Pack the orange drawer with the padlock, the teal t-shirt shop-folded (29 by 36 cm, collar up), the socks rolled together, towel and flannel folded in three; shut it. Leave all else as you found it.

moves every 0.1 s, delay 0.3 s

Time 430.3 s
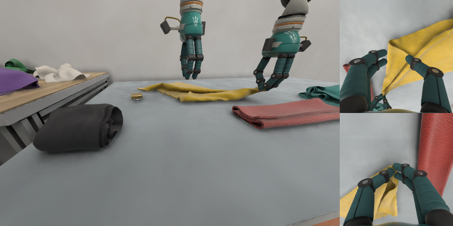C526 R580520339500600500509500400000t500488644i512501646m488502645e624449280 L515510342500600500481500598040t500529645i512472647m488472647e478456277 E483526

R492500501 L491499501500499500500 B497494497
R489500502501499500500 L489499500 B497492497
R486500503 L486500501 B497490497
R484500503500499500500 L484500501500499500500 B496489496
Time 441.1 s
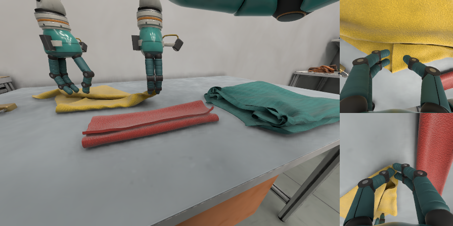C526 R490520331500600500525500403000t500488644i512501646m488502645e562470318 L430523334501600500599499486029t500523645i512478647m488478647e394464267 E483526

hold
L500500500
hold
hold
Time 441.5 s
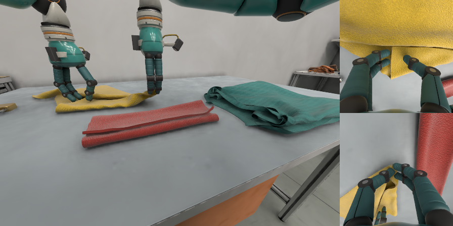C526 R490520331500600500525500403000t500488644i512501646m488502645e562470318 L430527334501600500599499486029t500523645i512478647m488478647e394465268 E483526

hold
L500501500
hold
L500501500
L500501500
L500502500
hold
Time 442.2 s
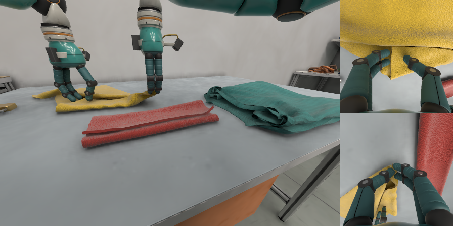C526 R490520331500600500525500403000t500488644i512501646m488502645e562470318 L430528333501600500599499486029t500523645i512478647m488478647e394465267 E483526

L500501500
L500501500
hold
L500501500
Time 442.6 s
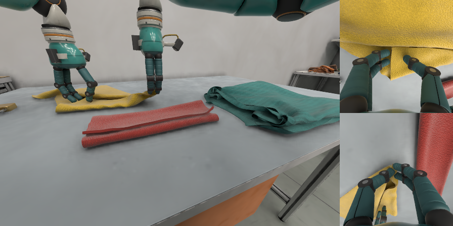C526 R490520331500600500525500403000t500488644i512501646m488502645e562470318 L430528333501600500599499486029t500523645i512478647m488478647e394465267 E483526

L500501500
hold
hold
L501501500t500495500i500506500m500506500
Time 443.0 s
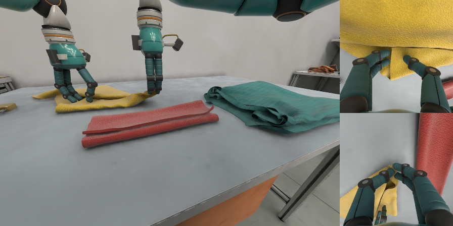C526 R490520331500600500525500403000t500488644i512501646m488502645e562470318 L430529333501600500599499486029t500523645i512478647m488478647e394465267 E483526

hold
L502501500m500506499
L502501499t500495500i500506499m500506499
L502501499t500495500i500506500m500506500
L502501500t500495500m500505500
L503501500t500495500i500505500m500505500
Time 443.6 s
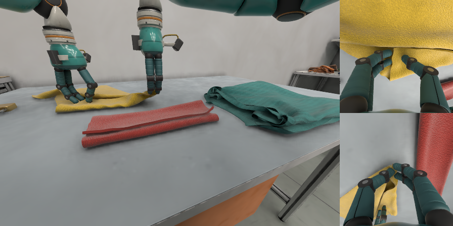C526 R490520331500600500525500403000t500488644i512501646m488502645e562470318 L431529333501600500599499486017t500518645i512484647m488484647e395466268 E483526

L503501500t500495500i500506500m500506500
Lt500495500i500506500
L502500499t500494500i500506500m500506500
L502501499t500494499i500507499m500506499
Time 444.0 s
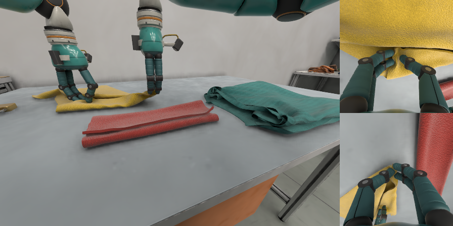C526 R490520331500600500525500403000t500488644i512501646m488502645e562470318 L432529333501600500599499486007t500513646i512489647m488490647e395466268 E483526

L501501500t500493499i500508498m500507499
Lt500497499i500505498m500503499
Lt500487494i500513494m500510495
Lt500476488i500521490m500518491
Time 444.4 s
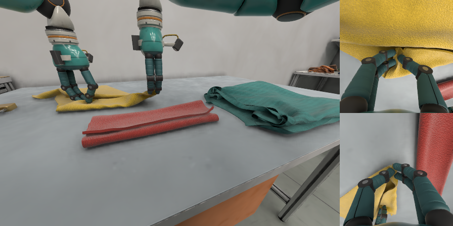C526 R490520331500600500525500403000t500488644i512501646m488502645e562470318 L433529333501600500599499486002t500511647i512491648m488494648e395466268 E483526

Lt500470482i500526486m500523487
hold
Li500523488
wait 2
L500498500
L499496500
L499492499
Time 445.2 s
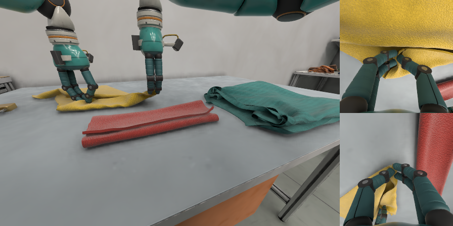C526 R490520331500600500525500403000t500488644i512501646m488502645e562470318 L433529333501600500599499486000t500509646i512494647m488496647e395466268 E483526

L499490498
L499488498
L499488497
L499488495
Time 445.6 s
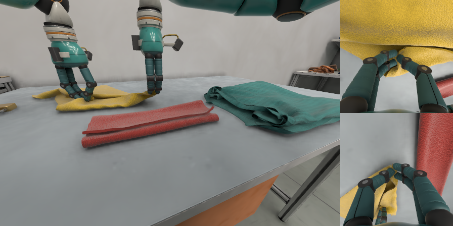C526 R490520331500600500525500403000t500488644i512501646m488502645e562470318 L433526333501600500599499486000t500509646i512494647m488496647e395464268 E483526

L499489493
L499490493
L499491492
L500493493
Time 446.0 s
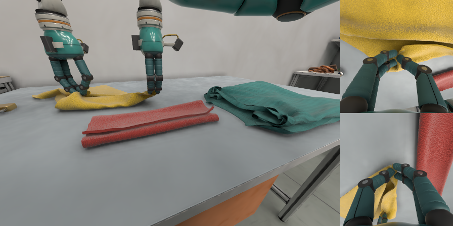C526 R490520331500600500525500403000t500488644i512501646m488502645e562470318 L432520330501600500599499486000t500509646i512494647m488496647e393462266 E483526

L500496495
L499498498
hold
hold
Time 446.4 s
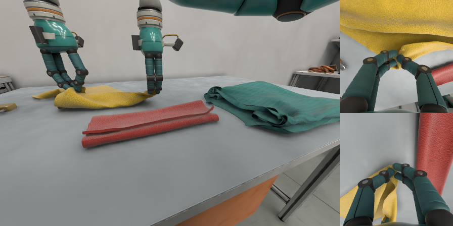C526 R490520331500600500525500403000t500488644i512501646m488502645e562470318 L432518328501600500599499486000t500509646i512494647m488496647e391460264 E483526

hold
R499495501 L501495498500499501500
R499488502 L501489496500497501500
R499481503500499500500 L501483494500495500500
R499476504 L501478492500494500500
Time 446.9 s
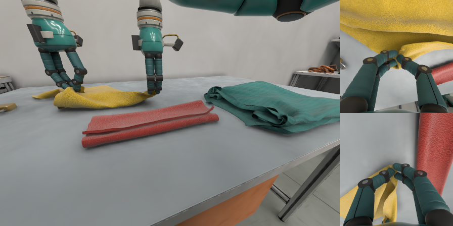C526 R490520331500600500525500403000t500488644i512501646m488502645e562469318 L432517327500600500599500487000t500509646i512494647m488496647e391460264 E483526

R499472505500499500500 L501474492500493500500
R499470506 L501472492500492500500
R500469505500499500500e496479500 L501471494500492500500
R500469504e498472499 L501470496499493501500
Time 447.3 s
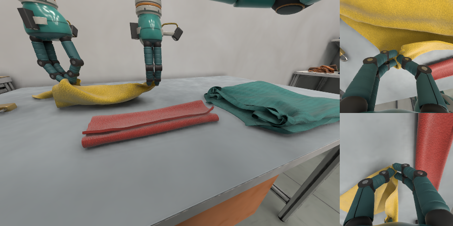C526 R489511332500600500526500403000t500488644i512501646m488501645e561464318 L432509325500600500600500494000t500509646i512494647m488496647e389455263 E483526

R501469504e498470498 L501470498499494501500
R501469504e497470497 L502471499500495500500
R501469505500499500500e498474496 L501471500500496500500
R501469504e496475496 L501470500500496500500
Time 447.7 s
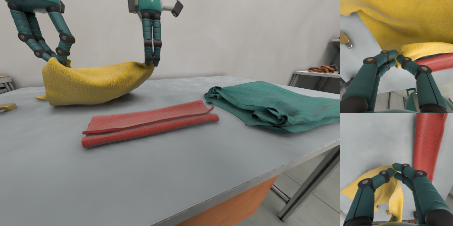C526 R489496335500600500527500404000t500488644i512501646m488501645e560453318 L433495322499600500600501507000t500509646i512494647m488496647e390449262 E483526

R502469504e497486497 L502470500500496500500e507478499
R503470504e497474494 L502472499499496500500e508475498
R502468504e498466490 L503468501500496500500e509473498
R503467504e497473492 L504470500500496500500e511474498
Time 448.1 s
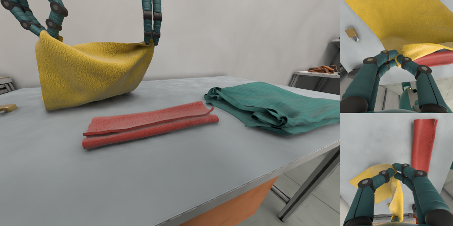C526 R490484336500600500528500404000t500488644i512501646m488501645e559444317 L433483322500600500599500512000t500509646i512495647m488496647e392441262 E483526

R504471504e496478492 L504471501500496500500e512475498
R504469505500499500500e496477491 L504470502500496500500e513477498
R504468504e495475489 L505469501500496500500e514476498
R504469503e495477489 L505470501500496500500e515478498
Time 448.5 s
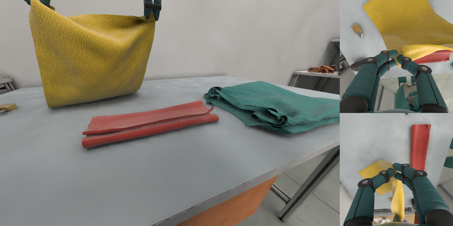C526 R491468338500600500528500404000t500488644i512501646m488501645e557431313 L435468323499600500598501520000t500509646i512495647m488496647e397430261 E483526

R505471503e495480490 L505471501500496500500e516480499
R505475503e495483490 L505475502500496500500e516482499
R504479502e495487492 L504480502500497500500e513486500
R502485501 L503486501
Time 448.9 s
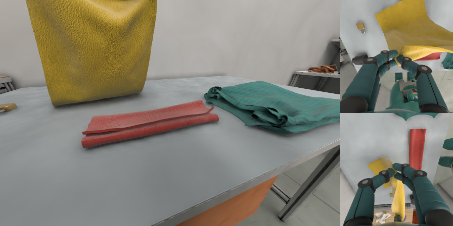C526 R493456340500600500529500404000t500488644i512501646m488501645e555422308 L437456323500600500597500525000t500509646i512495647m488496647e403420260 E483526

R501493501 L501492500
L500498500
hold
R500500500
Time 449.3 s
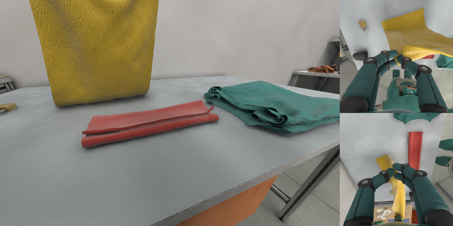C526 R494448341500600500529500404000t500488644i512501646m488501645e554418306 L438448324500600500596500528000t500509646i512495647m488496647e408416260 E483526

hold
hold
hold
hold
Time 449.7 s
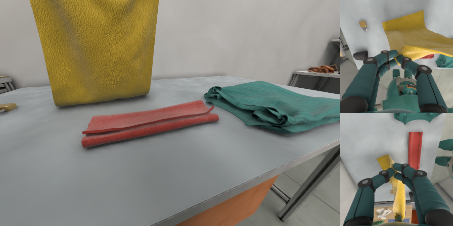C526 R494448341500600500529500404000t500488644i512501646m488501645e554418306 L438448324499600500596500528000t500509646i512495647m488496647e408416260 E483526

R500499500 L500499500
R500493499501499500500e497504504 L500493499e500498501
R500483498e495503506 L500483499501499500500e501493502
R501475498501500500500e495490500 L501475498e503486501
R501471498501501500500e495478494 L501470498501500501500e507481499
R501469498501500500500e494474490 L500469498e509478498
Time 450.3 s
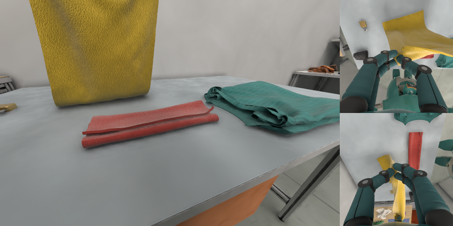C526 R494447340500600501530501405000t500488644i512501646m488501645e553420307 L438447323500600500596500529000t500509646i512495647m488496647e408416260 E483526

R500472498501500500500e494475489 L501472498501500500500e509477497
R500478499e495478490 L500478499e508478495
R500482500e494480489 L500481500e511480495
R500482500e493482487 L500482501e514483495
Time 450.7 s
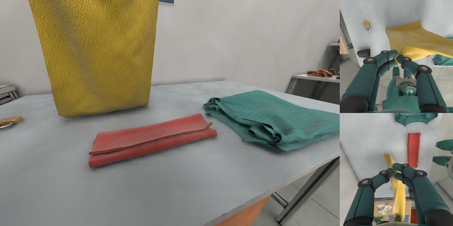C526 R495445338499600502529502404000t500488644i512501646m488501645e551421302 L439445321499600502596501529000t500509646i512495647m488496647e412419258 E483526

R499484501e489482485 L500484501e518483495
R498489503499500500500e485483481 L500490503499500500500e523484494
R498502505e484491484 L499502505498500499500e523493498
R499509505498500499500e489501494 L498509506498500499500e513503503
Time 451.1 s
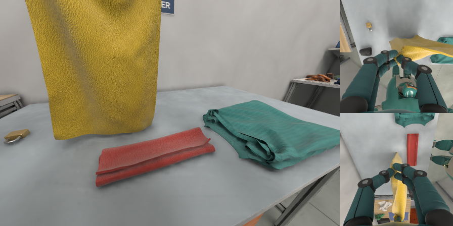C526 R496448336499600502529503404000t500488644i512501646m488501645e547424295 L439448320499600502596500529000t500509646i512495647m488496647e419422254 E483526

R499506504 L499506504
hold
hold
hold
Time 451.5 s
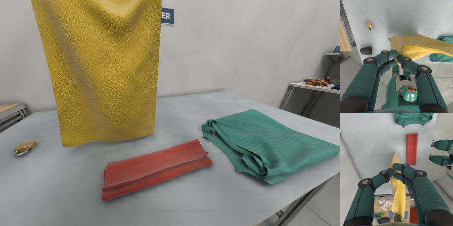C526 R495457338500600499529499404000t500488644i512501646m488501645e542432291 L439457321500600500596500529000t500509646i512495647m488496647e425430255 E483526

hold
hold
hold
E503500
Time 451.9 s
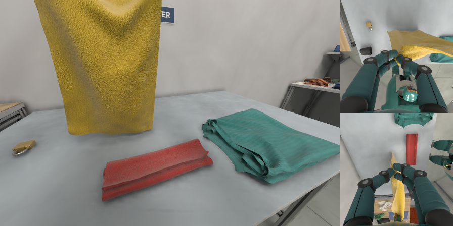C526 R495456338500600500529500404000t500488644i512501646m488501645e542430291 L439456321500600500596500529000t500509646i512495647m488496647e425429254 E483526

E520500
E545500
E565500
E564500
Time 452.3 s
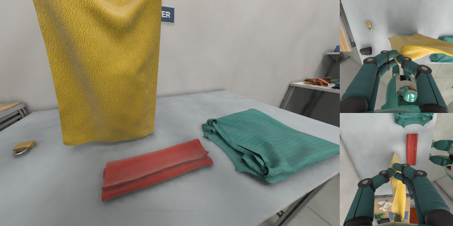C526 R496456338500600500528500404000t500488644i512501646m488501645e543430290 L440456321500600500596500528000t500509646i512495647m488496647e425429254 E483526

E543500
hold
hold
hold
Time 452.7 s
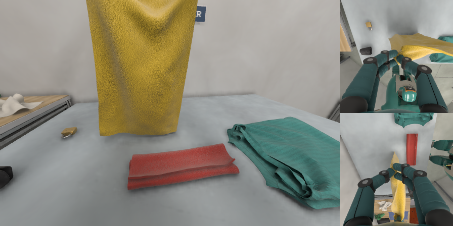C526 R524456335500600500504500400000t500488644i512501646m488501645e558430277 L466456333500600500600500504000t500509646i512495647m488496647e435429272 E497526

hold
hold
hold
hold
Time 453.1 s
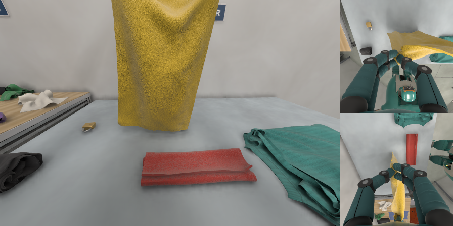C526 R529456334500600500500500400000t500488644i512501646m488501645e561430275 L471456334500600500600500499000t500509646i512495647m488496647e437429275 E500526

hold
hold
hold
hold
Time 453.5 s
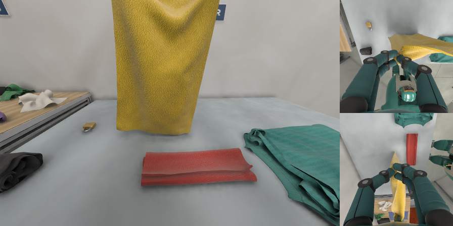C526 R529456334500600500500500400000t500488644i512501646m488501645e561430275 L471456334500600500600500499000t500509646i512495647m488496647e437429275 E500526

hold
hold
hold
hold
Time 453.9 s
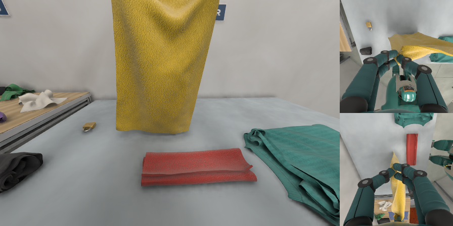C526 R529456334500600500500500400000t500488644i512501646m488501645e561430275 L471456334500600500600500499000t500509646i512495647m488496647e437429275 E500526

hold
hold
hold
hold
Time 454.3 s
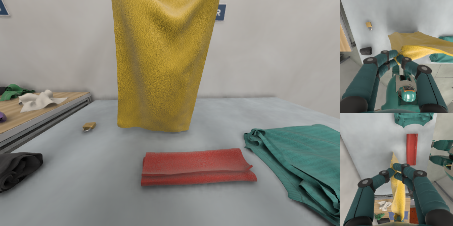C526 R529456334500600500500500400000t500488644i512501646m488501645e561430275 L471456334500600500600500499000t500509646i512495647m488496647e437429275 E500526

hold
hold
hold
hold
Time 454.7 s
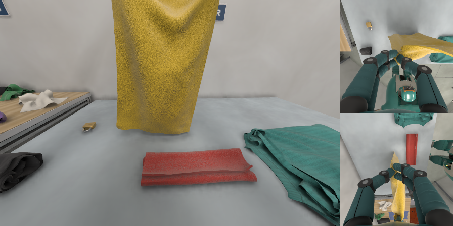C526 R529456334500600500500500400000t500488644i512501646m488501645e561430275 L471456334500600500600500499000t500509646i512495647m488496647e437429275 E500526

hold
hold
hold
hold
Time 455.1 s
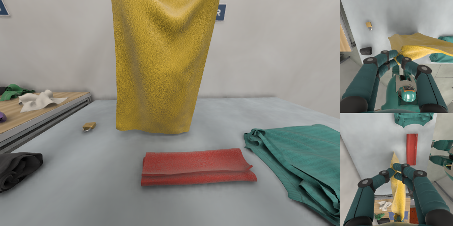C526 R529456334500600500500500400000t500488644i512501646m488501645e561430275 L471456334500600500600500499000t500509646i512495647m488496647e437429275 E500526

hold
hold
hold
hold
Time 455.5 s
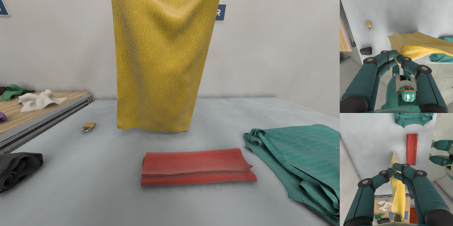C526 R529456334500600500500500400000t500488644i512501646m488501645e561430275 L471456334500600500600500499000t500509646i512495647m488496647e437429275 E500526

hold
hold
hold
hold
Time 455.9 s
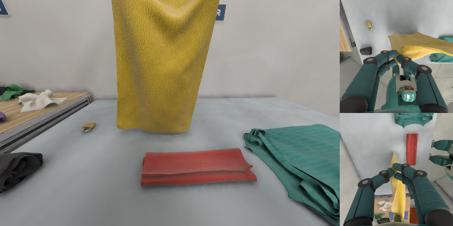C526 R529456334500600500500500400000t500488644i512501646m488501645e561430275 L471456334500600500600500499000t500509646i512495647m488496647e437429275 E500526

hold
R500498502504500501500 L499502502503500501500
R501497504507500501500e515496497 L499504504507500501500
R501496504508500500500e515494496 L499504504508500500500e481496496
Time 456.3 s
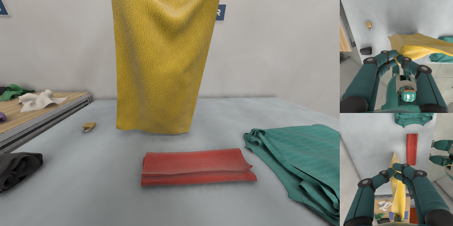C526 R529456334500600500500500400000t500488644i512501646m488501645e561430275 L471456334500600500600500499000t500509646i512495647m488496647e437429275 E500526

R500496504508500500500e514494496 L500504504508500500500e483495495
R501497505508500501500e514497497 L500505504508500500500e484498496
R501496505508500501500e514498497 L500505505508500500500
R501496505508500501500e513498497 L499505505508499500500
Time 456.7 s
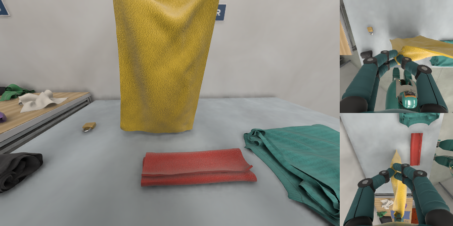C526 R530455336500599510500510401000t500488644i512501646m488501645e567428273 L471458336499599510600501499000t500509646i512495647m488496647e430428273 E500526

R501498505507500501500 L499506504507499500500
R501497503505500501500 L500501502504500500500
hold
hold
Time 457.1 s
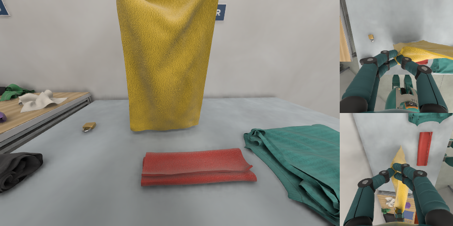C526 R530453339499597523500523403000t500488644i512500646m488501645e573428272 L470460339499597523600502500000t500508646i512495647m488496647e424428272 E500526

R500500500
hold
hold
hold
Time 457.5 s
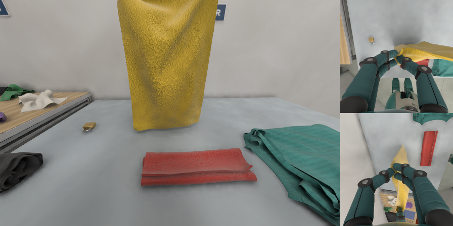C526 R530453339498597525500525403000t500488644i512500646m488501645e573428272 L471460339498597524600502500000t500508646i512495647m488496647e424428272 E500526

hold
B499502500
B497507501
L499500499501500500500 B495513503
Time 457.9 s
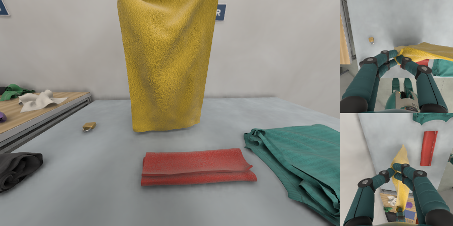C526 R530453339498597525500525403000t500488644i512500646m488501645e573428272 L471460339498597524600502500000t500508646i512495647m488496647e424428272 E500526

B493519504
B492524505
L498500500 B490528505
B488530506
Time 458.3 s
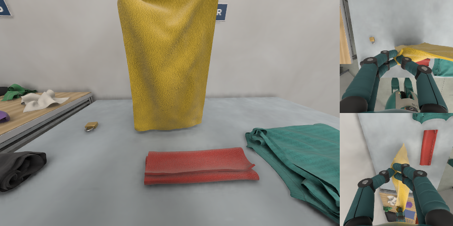C526 R530453339498597525500525403000t500488644i512500646m488501645e572428271 L471460339498597525600502500000t500508646i512495647m488496647e421428271 E500526

B487533507
B487535507
B487535507
B487534507
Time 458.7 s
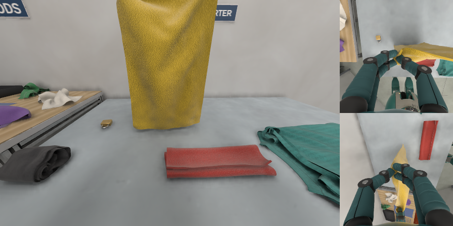C526 R530453339498597525500525403000t500488644i512500646m488501645e573428272 L470460339498597525600502500000t500508646i512495647m488496647e423428272 E500526

B488533507
B489531506
B490527505
B491522504
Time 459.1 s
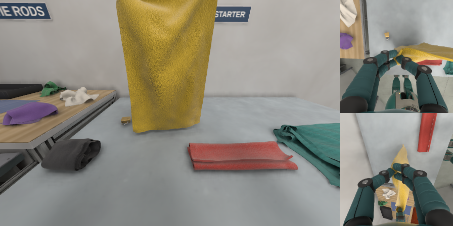C526 R530453339498597525500525403000t500488644i512500646m488501645e573428272 L470460339498597525600502500000t500508646i512495647m488496647e423428272 E500526

B493518504
B495513503
B497507501
hold
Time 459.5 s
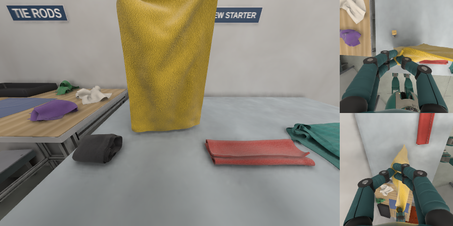C526 R530453339498597525500525403000t500488644i512500646m488501645e573428272 L470460339499597525600501500000t500508646i512495647m488496647e423428272 E500526

hold
hold
hold
hold
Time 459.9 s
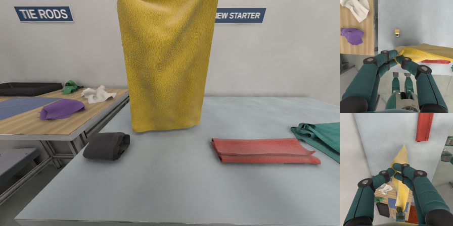C526 R530453339498597525500525403000t500488644i512500646m488501645e574428272 L470460339499597525600502500000t500508645i512495647m488496647e423428272 E500526

hold
hold
hold
hold
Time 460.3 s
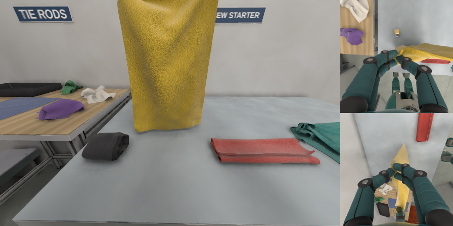C526 R530453339498597525500525403000t500488644i512500646m488501645e574428272 L470460339498597525600502500000t500508645i512495647m488496647e423428272 E500526

hold
hold
hold
hold
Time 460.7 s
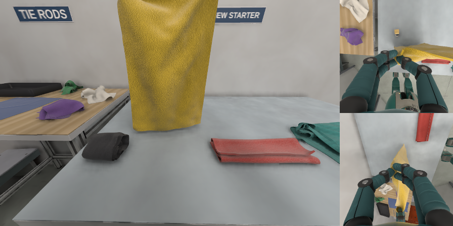C526 R530453339498597525500525403000t500488644i512500646m488501645e573428272 L470460339498597525600502500000t500508645i512495647m488496647e423428272 E500526

hold
hold
hold
hold
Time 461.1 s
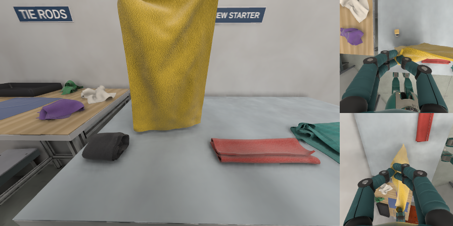C526 R530453339498597525500525403000t500488644i512500646m488501645e573428272 L470460339498597525600502500000t500508645i512495647m488496647e423428272 E500526

hold
hold
hold
hold
